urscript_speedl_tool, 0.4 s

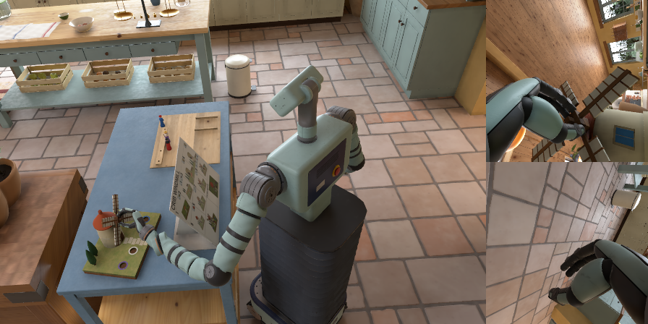R 484 1539 1513, 79 61 10, -39 36 84, 30, tips 13 18 105, 17 61 105, 4 60 106. L -548 1126 906, -97 17 16, 2 73 -68, 19, tips 13 -20 105, 18 -51 105, 4 -52 105. Base. Camera 2134, -4 68 73, 100 6 0

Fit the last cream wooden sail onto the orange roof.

speedl(in_tool([0.000, 0.000, 0.000, 0.00, 0.00, 0.00]), a=5) # right
rq_move(160) # right
set_thumb([0.000, 0.000, 0.000]) # right
set_index([0.000, 0.000, 0.000]) # right
set_middle([0.000, 0.000, 0.000]) # right
speedl(in_tool([0.000, 0.000, 0.000, 0.00, 0.00, 0.00]), a=5) # left
rq_move(189) # left
set_thumb([-0.003, 0.038, 0.008]) # left
set_index([0.001, -0.023, 0.007]) # left
set_middle([0.001, -0.013, 0.004]) # left
set_base([0.000, 0.000, 0.000])
